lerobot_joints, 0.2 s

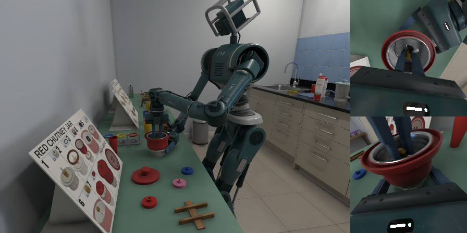R joints 27 7 -72 74 -45 -16 -102, 468 158 31, 64 72 -27, 74 -67 -1, 94. L joints 45 29 -52 94 52 -101 131, 471 161 93, 1 0 -100, -99 11 -1, 17. Torso joints 444. Base. Camera 557 1110 463, -18 -95 -27, -98 18 0
{"right_j1.pos": 27.2, "right_j2.pos": 6.8, "right_j3.pos": -72.4, "right_j4.pos": 74.0, "right_j5.pos": -45.0, "right_j6.pos": -15.7, "right_j7.pos": -102.0, "right_grip.pos": 85, "left_j1.pos": 45.5, "left_j2.pos": 29.5, "left_j3.pos": -52.4, "left_j4.pos": 93.6, "left_j5.pos": 52.0, "left_j6.pos": -101.2, "left_j7.pos": 131.0, "left_grip.pos": 16, "t1.pos": 444.0, "forward.pos": 0.0, "left.pos": 0.0, "turn_left.pos": 0.0}

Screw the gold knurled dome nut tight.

{"right_j1.pos": 27.0, "right_j2.pos": 6.7, "right_j3.pos": -72.2, "right_j4.pos": 74.1, "right_j5.pos": -45.4, "right_j6.pos": -15.5, "right_j7.pos": -101.9, "right_grip.pos": 72, "left_j1.pos": 48.4, "left_j2.pos": 31.1, "left_j3.pos": -56.8, "left_j4.pos": 93.4, "left_j5.pos": 54.9, "left_j6.pos": -98.8, "left_j7.pos": 106.7, "left_grip.pos": 7, "t1.pos": 444.1, "forward.pos": 0.0, "left.pos": 0.1, "turn_left.pos": 0.0}
